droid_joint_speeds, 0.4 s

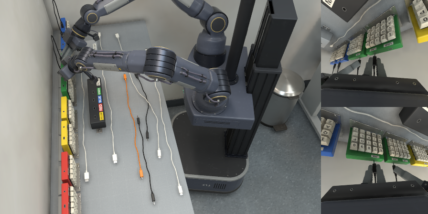R joints -16 56 11 58 -17 32 -17, 706 78 139, 53 47 -70, -67 74 0, 10. L joints 13 38 23 81 -28 25 -12, 684 160 140, 64 -32 -70, 44 90 0, 10. Torso joints 440. Base. Camera 203 1063 1123, 5 -61 -79, -100 -9 0

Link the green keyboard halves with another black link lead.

[0.01, 0.10, -0.03, -0.01, -0.01, -0.04, 0.00, 1.00, -0.02, 0.11, -0.07, -0.02, -0.03, -0.04, 0.01, 1.00, -0.001, 0.000, 0.000, 0.000]
